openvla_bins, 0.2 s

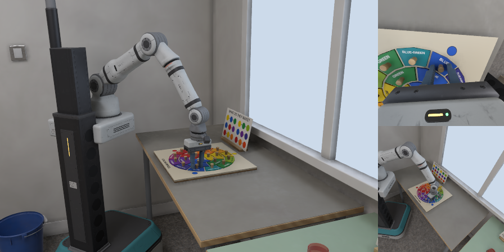R 34 172 1442, -3 96 27, -89 10 -46, 30. Base. Camera 575, -2 -96 -26

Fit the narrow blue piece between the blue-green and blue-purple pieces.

128 117 125 128 128 128 69 128 128 128
